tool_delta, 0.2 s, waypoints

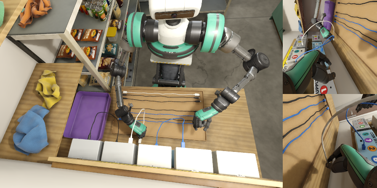R -140 962 145, -11 84 -53, 97 -2 -23, 0, tips 15 39 125, 17 54 126, 6 45 63, -10 43 56, -22 41 51. L 198 819 158, -7 70 -71, 100 0 -9, 16, tips 15 -25 124, 15 -68 125, 7 -43 74, -10 -40 66, -21 -39 60. Base. Camera 1034, -13 90 41, 99 14 0

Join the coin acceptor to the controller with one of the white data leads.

R453503436493492497500t502520492i503478491m500500500r500501500l500500500 L500500499t500500500i500500500m499500500r500500499l500500498 B500500500
